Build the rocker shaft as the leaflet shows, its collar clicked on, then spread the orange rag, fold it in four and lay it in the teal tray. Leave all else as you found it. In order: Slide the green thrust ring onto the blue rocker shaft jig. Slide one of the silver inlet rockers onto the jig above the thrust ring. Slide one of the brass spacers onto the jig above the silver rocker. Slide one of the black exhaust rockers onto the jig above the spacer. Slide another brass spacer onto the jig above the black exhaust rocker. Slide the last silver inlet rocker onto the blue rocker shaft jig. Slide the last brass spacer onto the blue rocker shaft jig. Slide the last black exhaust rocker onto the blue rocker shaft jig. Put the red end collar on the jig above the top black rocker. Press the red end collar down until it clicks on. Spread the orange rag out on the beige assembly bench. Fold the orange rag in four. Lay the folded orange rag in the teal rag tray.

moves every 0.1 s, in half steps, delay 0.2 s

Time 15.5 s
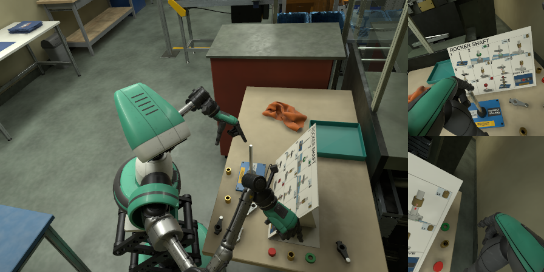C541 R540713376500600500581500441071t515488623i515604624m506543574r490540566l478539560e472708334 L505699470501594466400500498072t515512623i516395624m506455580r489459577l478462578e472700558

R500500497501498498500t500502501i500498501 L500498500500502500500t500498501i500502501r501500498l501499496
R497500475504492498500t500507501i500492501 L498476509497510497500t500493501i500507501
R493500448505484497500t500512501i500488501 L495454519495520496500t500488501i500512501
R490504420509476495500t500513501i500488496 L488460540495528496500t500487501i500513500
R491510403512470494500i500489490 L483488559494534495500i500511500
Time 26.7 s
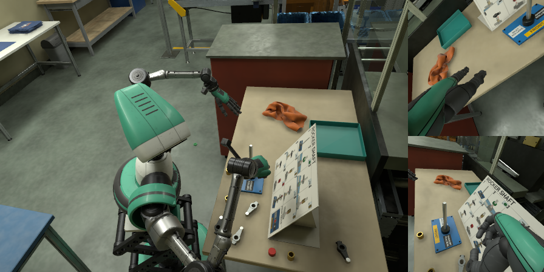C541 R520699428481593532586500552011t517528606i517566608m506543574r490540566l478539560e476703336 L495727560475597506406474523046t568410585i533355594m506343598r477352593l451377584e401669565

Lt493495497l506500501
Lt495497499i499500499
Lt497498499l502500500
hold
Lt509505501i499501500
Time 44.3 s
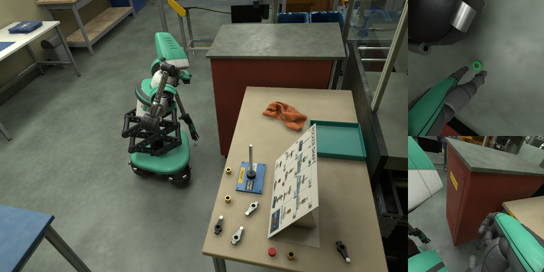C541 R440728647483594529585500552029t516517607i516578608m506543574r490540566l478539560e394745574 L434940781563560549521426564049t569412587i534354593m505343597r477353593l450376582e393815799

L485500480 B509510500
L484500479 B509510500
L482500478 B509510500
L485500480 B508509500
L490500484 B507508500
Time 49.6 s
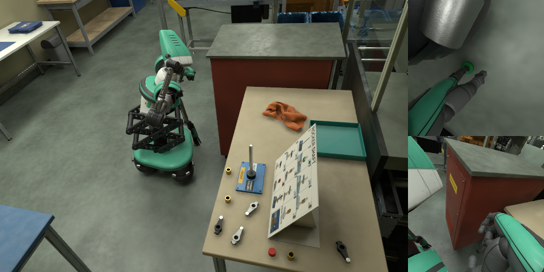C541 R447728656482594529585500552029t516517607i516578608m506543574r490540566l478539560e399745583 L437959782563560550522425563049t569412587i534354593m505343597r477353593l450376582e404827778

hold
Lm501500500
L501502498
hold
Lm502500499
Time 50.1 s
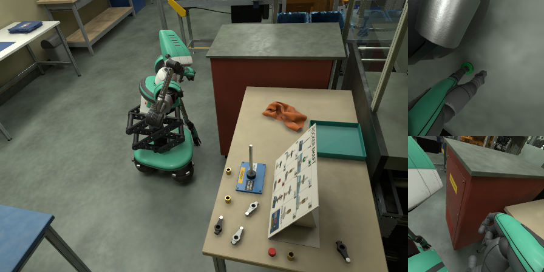C541 R446728656482594529585500552029t516517607i516578608m506543574r490540566l478539560e399745583 L437959782562561549522426564049t569412587i534354593m505343598r477353593l450376582e405827776

Lm502499499
hold
Lm503499499
Lm503499498
Lm501500500
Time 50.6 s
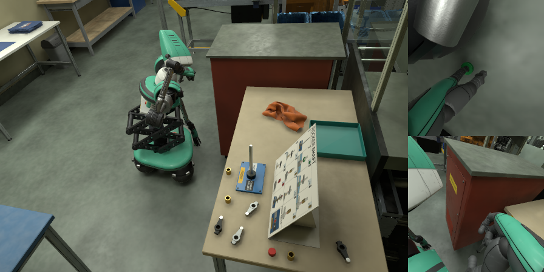C541 R446728656483594529585500552029t516517607i516578608m506543574r490540566l478539560e399745583 L437959782562562548523427564048t569412587i534354593m505344599r477353593l450376582e406827776

Lt499498498i499500501m500500499
Lt495493496i497501502m500500501r501500501l501500500
Lt495491492i494502503m500501501r503501502l503499500
Lt492489491i494502503m500502503r504502504l507500501
Lt494492493r504502503l507499501
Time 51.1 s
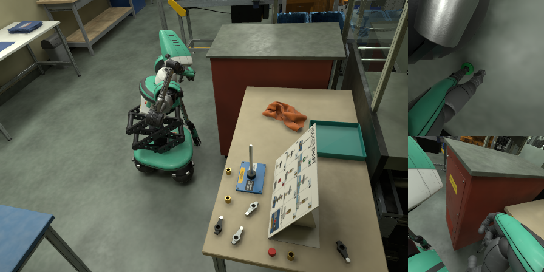C541 R446728656483594529585500552029t516517607i516578608m506543574r490540566l478539560e399745583 L437960782562562548523427565041t565406582i531355595m504344599r478353594l452377584e406827776

Lt494494496r503502502l506500501
Lt494496498m500502502r501501501l503501501
hold
Lt498499500m501500500
Lt512508503i499502502m500501501
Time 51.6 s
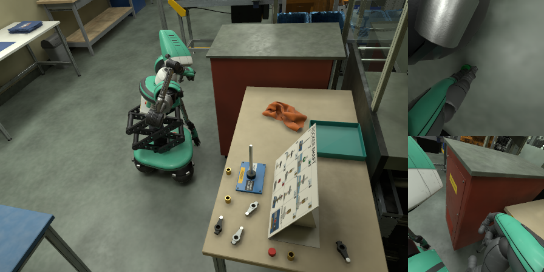C541 R446728656483594529585500552029t516517607i516578608m506543574r490540566l478539560e399745583 L437960782562562548523427565031t557396574i527356597m504345600r482355598l460377585e406827776

Lt528534516i497505504m500506504r501502501l501499500
Lt522568532i496507506m500517510r503507505l503499500
Lt489594537i496509506m500524509r504508504l506499499
Lt445599520m500515505r504508503l507499499
Lt438568502i498504502l506498498
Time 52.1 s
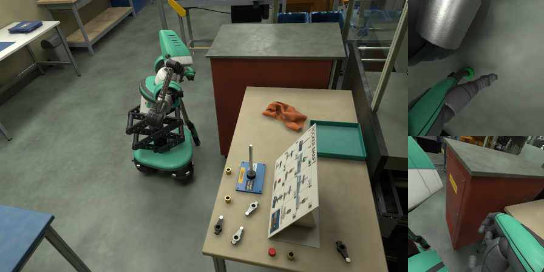C541 R447728656483594529585500552029t516517607i516578608m506543574r490540566l478539560e399745583 L437960782562562548523427564071t583446600i524363603m504356607r484360601l462376585e406828775

Lt458538489i499503502m500503499r501504501l503499499
Lt483515491r500503501
Lt494507494r500502501
Lt496503497
Lt499501498
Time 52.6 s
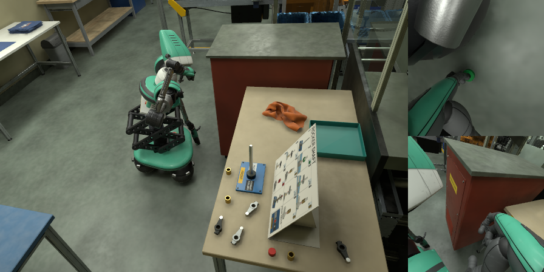C541 R447728656482594529585500552029t516517607i516578608m506543574r490540566l478539560e399745583 L437959782562560550522426563096t517535608i521370607m504370608r487369604l469375583e406828774

hold
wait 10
L500498500
hold
L500496500
hold
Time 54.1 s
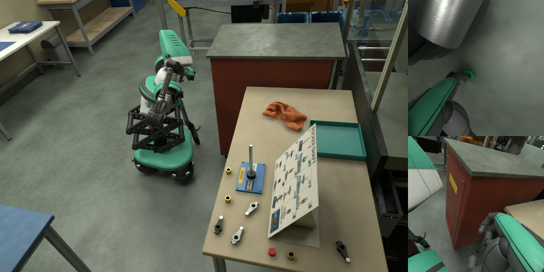C541 R447728656482594529585500552029t516517607i516578608m506543574r490540566l478539560e399745583 L437959782562560550522425563096t515536606i521370607m504370608r487369604l469375583e406828774

L499496502
L498494499
L498492499
L500490500
L500488500
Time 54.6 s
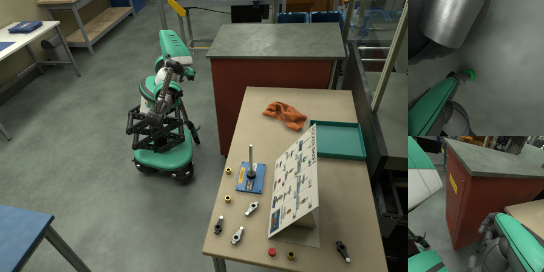C541 R447728656482594529585500552029t516517607i516578608m506543574r490540566l478539560e399745583 L437958782562560550522425563096t515536606i521370607m504370608r487369604l469375583e404827778

L500486503502502501500
L491490511505508507500
L482494519510516516500
L477496522515520520500
L475496524516522518500
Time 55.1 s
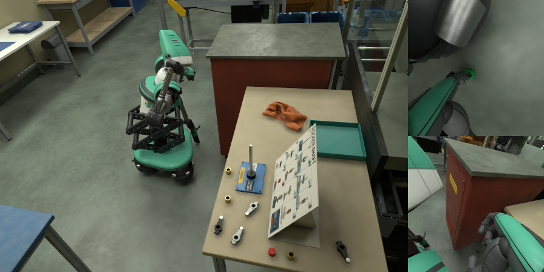C541 R447728656482594529585500552029t516517607i516578608m506543574r490540566l478539560e399745583 L437956783562561549525425561096t515536606i521370607m504370608r487369604l469375583e402825786

L474496525517520517500
L478498524517518514500
L487500513512510507500
hold
hold
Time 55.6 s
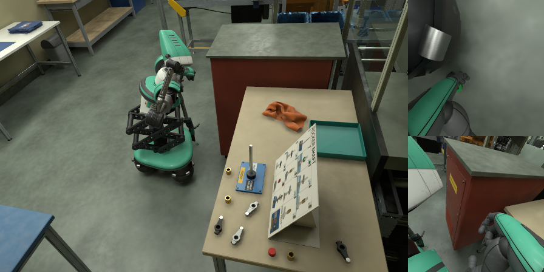C541 R447728656483594529585500552029t516517607i516578608m506543574r490540566l478539560e399745583 L430955789562563547546423543096t515536606i521370607m504370608r487369604l469375583e405823791

hold
L500498500 B501499500
B506492500
B515481500
B523471500
B526467500
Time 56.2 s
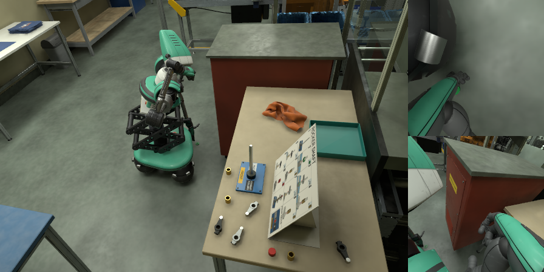C541 R447728656483594528585500552029t516517607i516578608m506543574r490540566l478539560e400745582 L431955788562563548547422541096t515536606i521370607m504370608r487369604l469375583e406824790

B523471501
B514482501
hold
hold
hold
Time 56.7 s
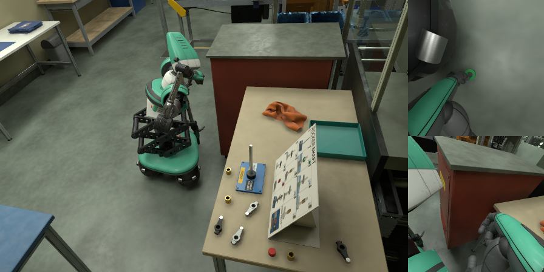C541 R461729642482594529585500552029t516517607i516578608m506543574r490540566l478539560e413745570 L443955776561563548548422541096t515536606i521370607m504370608r487369604l469375583e419824777

hold
hold
hold
L500500500
hold
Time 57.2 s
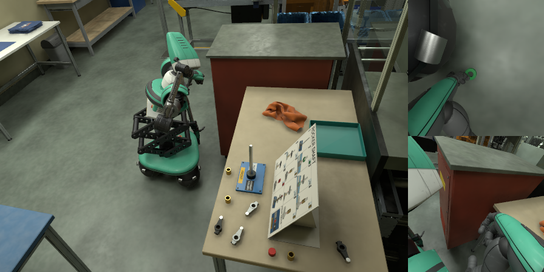C541 R460729642482594529585500552029t516517607i516578608m506543574r490540566l478539560e413745569 L443955776561563548547422541096t515536606i521370607m504370608r487369604l469375583e419824777

hold
hold
L498504499
L496508499500502500500
L496510499
L497510500
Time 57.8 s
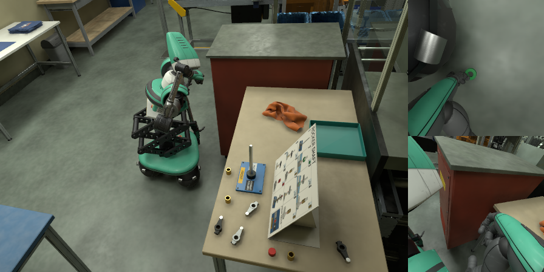C541 R460728642482594529585500552029t516517607i516578608m506543574r490540566l478539560e413745569 L443955776562563548547422541096t515536606i521370607m504370608r487369604l469375583e419824776

L501510498
L500508500
L500506500
L499504502
L500504500
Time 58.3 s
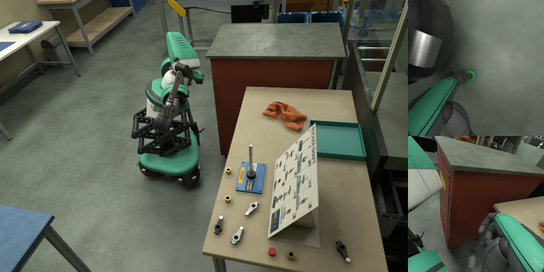C541 R460728642482594529585500552029t516517607i516578608m506543574r490540566l478539560e413745569 L443958775562563547548422541096t515536606i521370607m504370608r487369604l469375583e419826771

hold
L500502500
hold
Li501498498
L503500500501500498500i501497498
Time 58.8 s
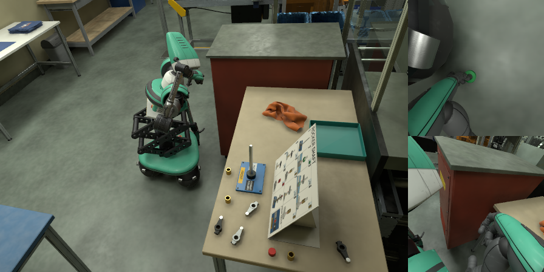C541 R460728642482594529585500552029t516517607i516578608m506543574r490540566l478539560e413745569 L442959775562563547548423541096t515536606i521372608m504370608r487369604l469375583e419826768

Li501496498
L503500500i501496498
hold
Li501495497
hold
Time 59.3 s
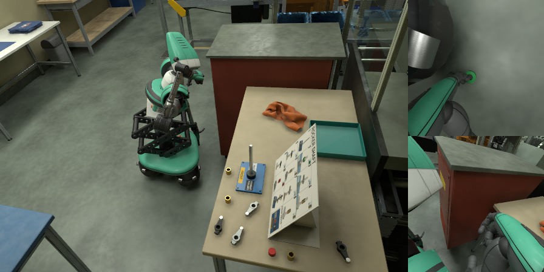C541 R460728642482594529585500552029t516517607i516578608m506543574r490540566l478539560e413745569 L442959775561564547549423541096t515536606i520372608m504370608r487369604l469375583e419826768

Li502494496
hold
L503500503504500495500i502493495
L503500503505500494500
Li502492495
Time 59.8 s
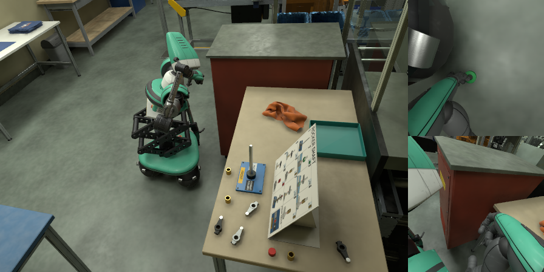C541 R460728642482594529585500552029t516517607i516578608m506543574r490540566l478539560e413745569 L442959775561564546549424542096t515536606i520373608m504370608r487369604l469375583e419826768

L502500504
L502500504505500494500m501500500
L503500503i504491494
L506500499m502499500
L508500496i505490494m503499500
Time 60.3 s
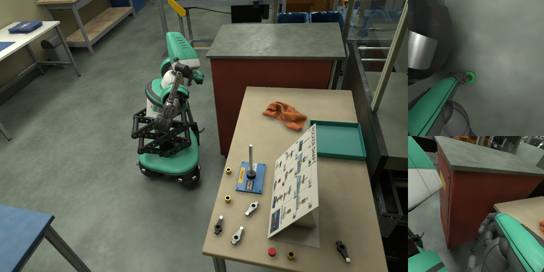C541 R460728642482594529585500552029t516517607i516578608m506543574r490540566l478539560e413745569 L442959776561565546549424542096t515536606i519373608m502370608r487369604l469375583e419826768

L509498495i505489493
L509498495
Li504487492
hold
L504498501i503486491
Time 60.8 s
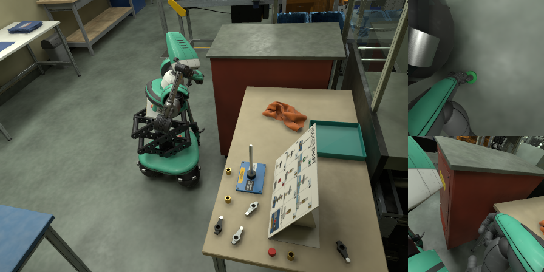C541 R460729642482594529585500552029t516517607i516578608m506543574r490540566l478539560e413745569 L442960775560566545550425543096t515536606i522374609m505370608r487369604l469375583e419826767

Li503485490m499500500
L505500504i503484489
Li503484488
L500502500500500500500t500499501m500501501r500501501l500501501
Li505483487
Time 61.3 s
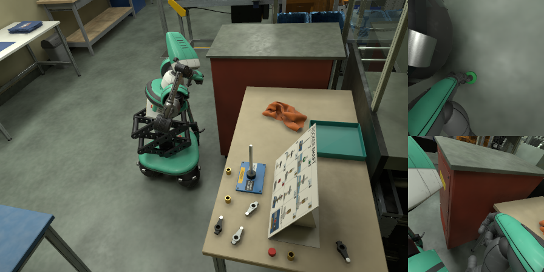C541 R460728642483594529585500552029t516517607i516578608m506543574r490540566l478539560e413745569 L442960775561567543552426542096t515536606i520374610m504369608r487369604l469375583e419826768

Li505484487
Li506485487
hold
Lt500501500i506485487m502501500r500499499l500499499
Lt500501499i506486487
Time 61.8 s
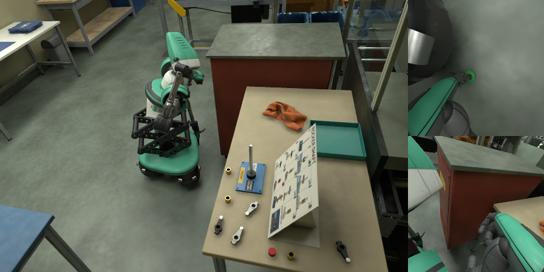C541 R460728642483594529585500552029t516517607i516578608m506543574r490540566l478539560e413745569 L442960776559569542554428544096t515535607i520370607m503370609r487370605l469376584e421826770

Lm502500499
L498498496
L499496494i505489490
L501496496i504493493m499500500
L501494496i503497497
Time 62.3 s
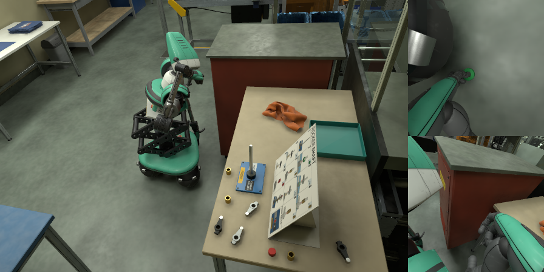C541 R460728642482594529585500552029t516517607i516578608m506543574r490540566l478539560e413745569 L442960776559569542553428544096t515536606i522363601m505370608r487369604l469375583e420826770

L500492497i501501501
L502488501503500497500i498506506
L500488500i496510509
L500486500i496509507
L498484499
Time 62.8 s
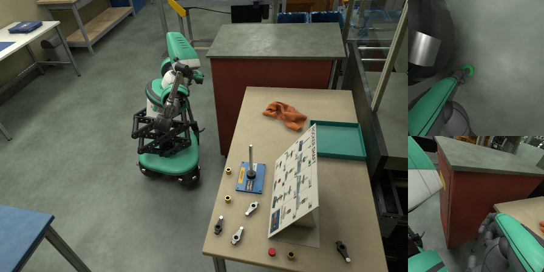C541 R460728642483594529585500552029t516517607i516578608m506543574r490540566l478539560e413745569 L442958775561567543552426542096t515536606i524363601m504370608r487369604l469375583e420825773

L499482502
L498484499
L498484499
L498488499
L499492502
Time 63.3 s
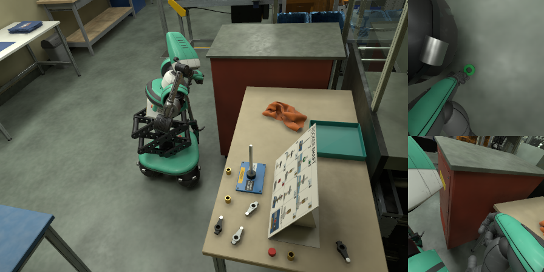C541 R460728642483594529585500552029t516517607i516578608m506543574r490540566l478539560e413745569 L442954775561567543552425542096t515536606i521370606m504370608r487369604l469375583e419822781

hold
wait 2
Lt501499501m500499500
Lt516486510i503496498m500496500r500499500
Lt547455512i507492495m501487499r498495498l498500500
Lt559420498i510487490m501481496r494492497l492500500
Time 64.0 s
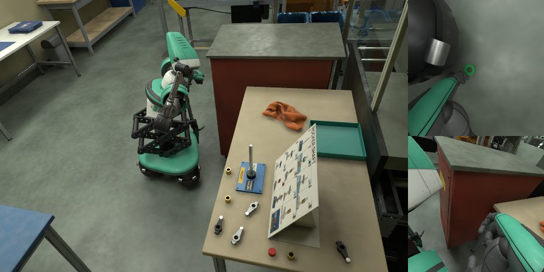C541 R460728642482594529585500552029t516517607i516578608m506543574r490540566l478539560e413745569 L442952775561566543552425542096t516536606i521370606m504370608r487369604l469375583e419821783

Lt537400474i509491492m501481491r492487492l490500499
Lt508425471i506494493m501490494r493489491l488501499
Lt489458481i503497496m501495496r496494494l491501499
Lm500498498l492500497
Lt495493497r499499499
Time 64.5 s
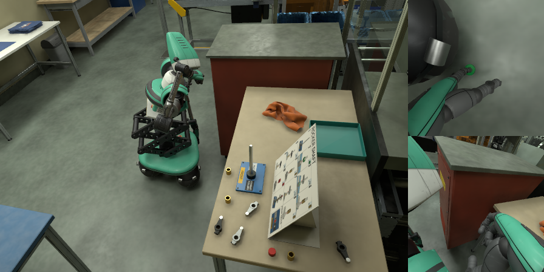C541 R460728642482594529585500552029t516517607i516578608m506543574r490540566l478539560e413745569 L442952775561566543552425542064t579430595i533356596m505345600r479354596l459376584e419821783

Li500501501r500502503
Lt498498499i500502502m500501501r500503504l499499498
Li500502503m500502502r500504505
Lt498499499i499504505m500502503r500503504l500499499
R500500500 Lt496497499i499504505m500503504r500503504
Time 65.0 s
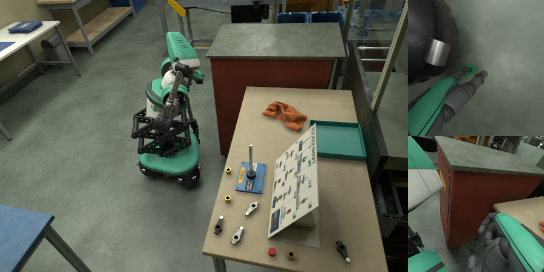C541 R460728642482594529585500552029t516517607i516578608m506543574r490540566l478539560e413745569 L442952775561567543552425542048t569413587i534355595m505344599r477354596l451379585e419821783

Lt495496498m500503504
Lt495496498i500503503
Lt504503501i501497497m500499499r500497497l500501500
hold
Li500501500m500502501r500501500l500501501
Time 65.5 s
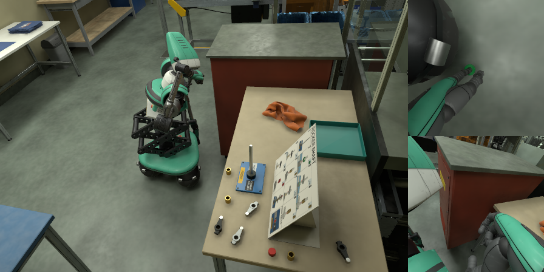C541 R460728642482594529585500552029t516517607i516578608m506543574r490540566l478539560e413745569 L442952775561567543552425542039t563408585i533360601m505348604r477358601l451378584e419821783

Li500502502m500502502r500501500l500502503
Li500502502m500502502
Li500501501r499494493l500500501
Lt499500500i499502502m500502502r499495494
Lt497498499i499502503m500503503r500497497l500501501
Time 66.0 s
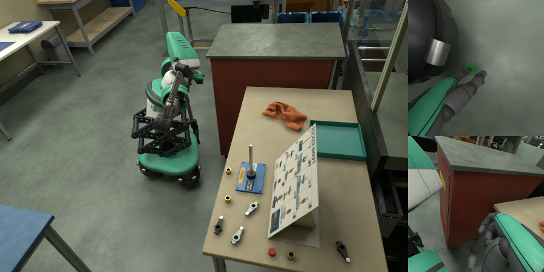C541 R460728642482594529585500552029t516517607i516578608m506543574r490540566l478539560e413745569 L442952775561567543552425542043t569412586i534359600m505349605r478360603l451380587e419821783

Lt495496499i499503504m500503503r500501500
Lt495496498m500504503
Lt495497499m500504503r500501501l500499499
Lt497498499i500501500m500503503r501504504
Lt498499499m500505505r501505505
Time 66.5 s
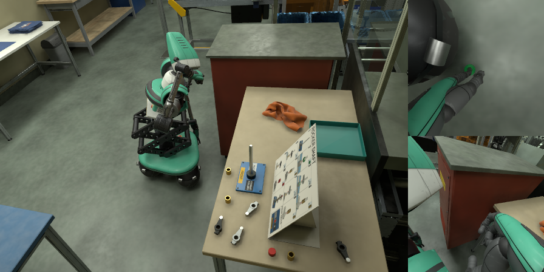C541 R460728642482594529585500552029t516517607i516578608m506543574r490540566l478539560e413745569 L442952775561567543552425542036t564409585i533363604m505353609r477358600l452382590e419821783

Lm500505505
Lt499499499r500504504
Lm500503502r501504504
Lr501504504
Lm500502501r500503503
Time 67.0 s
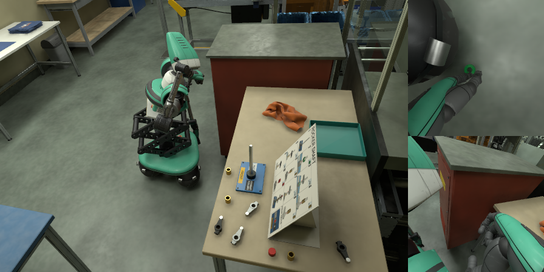C541 R460728642482594529585500552029t516517607i516578608m506543574r490540566l478539560e413745569 L442952775561567543552425542028t560407584i532367608m505360615r478363605l452381588e419821783

Lm500503502r500503502
Lm500504502
Lm500504502r500502501
Lt508505503i500500499m500490492r499494495l501502502
Lm500489492
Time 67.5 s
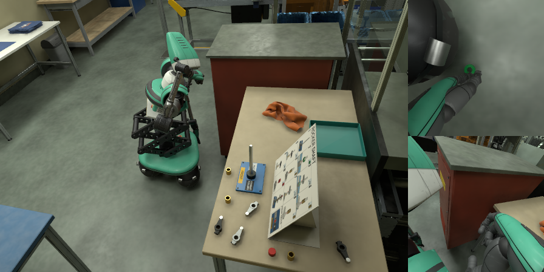C541 R460728642482594529585500552029t516517607i516578608m506543574r490540566l478539560e413745569 L442952775561567543552425542025t560406583i532367608m505365618r479369610l452381588e419821783

Lt506505502i500500499m500491494
Li501495495m500503503r501504503l500501501
Li501496496l501503503
hold
Li501497496l500503502
